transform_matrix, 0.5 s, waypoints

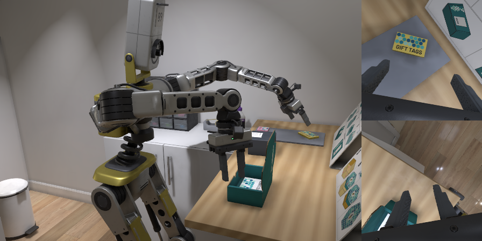R 478 -241 1032, 13 -12 -98, -69 -72 0, 40. L 571 519 976, 41 38 -83, 69 -73 0, 108. Base. Camera 715 -1044 1450, -42 86 -29, 90 43 -4
right matrix: 0.711 -0.692 0.127 0.478 -0.681 -0.722 -0.120 -0.241 0.175 -0.001 -0.985 1.032; gripper: 0.040
left matrix: 0.601 0.686 0.410 0.571 0.569 -0.728 0.383 0.519 0.561 0.003 -0.828 0.976; gripper: 0.108
base: 0.000 0.000 0.000

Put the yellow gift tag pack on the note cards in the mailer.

right matrix: 0.712 -0.691 0.128 0.478 -0.680 -0.723 -0.122 -0.240 0.177 0.000 -0.984 1.032
left matrix: 0.601 0.678 0.423 0.601 0.555 -0.735 0.390 0.602 0.575 0.000 -0.818 0.950
